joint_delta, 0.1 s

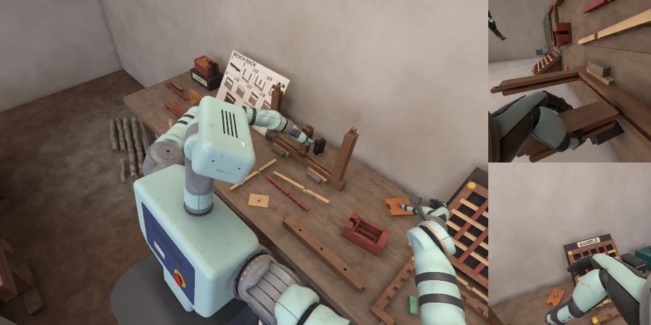R joints 20 98 -1 119 78 -43 118, 537 -329 342, 47 67 -57, 82 -58 0, 70, tips 12 -2 105, 20 81 105, 5 81 105. L joints 80 54 -81 71 123 -19 -88, 709 178 137, 76 3 -65, -5 100 -1, 28, tips 13 -19 104, 20 -58 105, 6 -60 105. Torso joints 215. Base. Camera -130 -373 1001, 45 52 -72, 75 -66 0

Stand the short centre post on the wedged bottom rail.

R499500501500499501500499t500501500i500500500m500500500 L493495505495499501495485t500482495i499507498m499510497 B500500500
